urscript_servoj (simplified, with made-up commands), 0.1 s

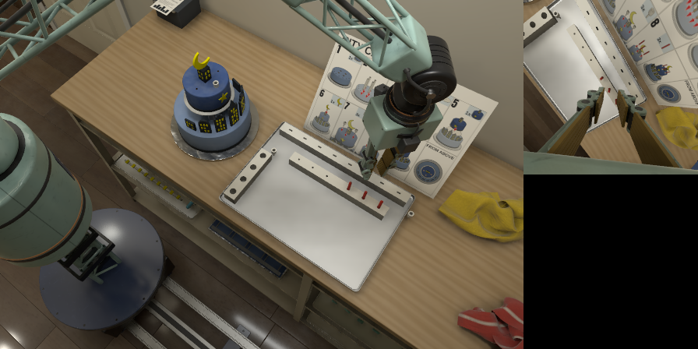R joints 55 52 80 1 50 -105, 555 -743 172, -1 3 -100, 76 -64 -3, 30. Torso joints 220. Base. Camera 18 -824 1044, 37 30 -88, 58 -81 -3
servoj([0.9591, 0.9117, 1.3889, 0.0115, 0.8753, -1.8369])
rq_move(211)
set_torso([0.220])
set_base([0.000, 0.000, 0.0000])

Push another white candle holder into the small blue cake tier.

servoj([0.9895, 1.0034, 1.2477, 0.0049, 0.8891, -1.7758])
